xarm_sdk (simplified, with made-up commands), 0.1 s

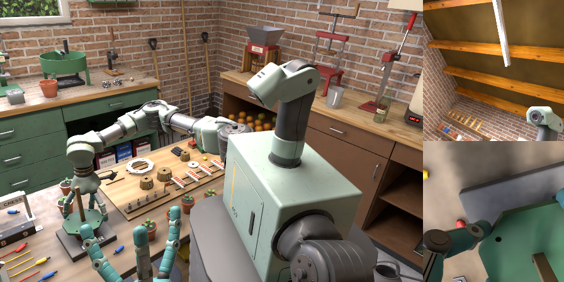R 486 -419 79, 2 5 -100, 31 95 5, 91, tips 0 -11 147, 66 36 148, -66 36 148. L 339 115 475, 5 -56 82, -6 82 57, 142, tips 0 82 147, 71 -41 147, -71 -41 147. Base. Camera 340 469 813, -27 -84 -48, -96 28 5
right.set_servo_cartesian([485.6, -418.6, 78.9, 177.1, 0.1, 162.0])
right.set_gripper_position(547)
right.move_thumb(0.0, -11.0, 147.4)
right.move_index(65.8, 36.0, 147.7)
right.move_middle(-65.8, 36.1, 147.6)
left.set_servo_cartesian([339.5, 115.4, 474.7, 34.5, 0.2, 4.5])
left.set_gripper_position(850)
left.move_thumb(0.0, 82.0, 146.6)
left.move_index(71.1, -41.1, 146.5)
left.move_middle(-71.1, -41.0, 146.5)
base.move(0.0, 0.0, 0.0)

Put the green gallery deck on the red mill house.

right.set_servo_cartesian([485.6, -418.6, 81.2, 177.1, 0.1, 162.0])
right.set_gripper_position(562)
right.move_thumb(0.0, -12.1, 146.4)
right.move_index(67.9, 37.0, 147.7)
right.move_middle(-67.8, 37.1, 147.6)
left.set_servo_cartesian([339.4, 115.5, 474.8, 34.4, 0.2, 4.5])
